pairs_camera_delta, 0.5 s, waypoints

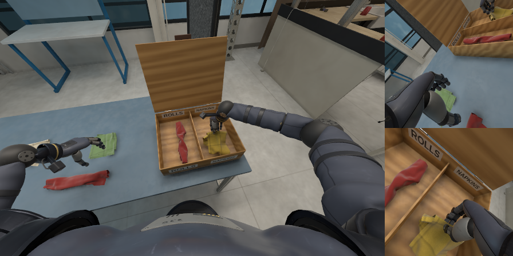R 127 23 751, 6 82 56, -18 -55 82, 0, tips 16 42 123, 21 57 125, 4 57 125, -13 52 122, -28 54 110. L -441 122 577, 1 58 81, -37 76 -54, 74, tips 15 -2 124, 21 -91 125, 4 -92 125, -13 -92 122, -27 -93 107. Base. Head 0 54. Camera 715, 0 -58 -81

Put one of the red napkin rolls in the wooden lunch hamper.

R: position x=-10 y=-11 z=+45 rotation rx=-5.9 ry=+0.9 rz=-0.6 grip=+1 thumb thumb_x=+1 thumb_y=+11 thumb_z=-4 index index_x=+0 index_y=-9 index_z=-3 middle middle_x=+0 middle_y=-4 middle_z=-2 ring ring_x=+0 ring_y=+0 ring_z=+0 little little_x=+0 little_y=+0 little_z=+0 | L: position x=-80 y=+42 z=+7 rotation rx=+0.1 ry=-9.4 rz=-12.4 grip=+1 thumb thumb_x=+0 thumb_y=+0 thumb_z=+0 index index_x=+0 index_y=+0 index_z=+0 middle middle_x=+0 middle_y=+0 middle_z=+0 ring ring_x=+0 ring_y=+0 ring_z=+0 little little_x=+0 little_y=-1 little_z=+0 | base forward=+0 left=+0 turn_left=+0.0 | head pan=-0.8 tilt=-0.1
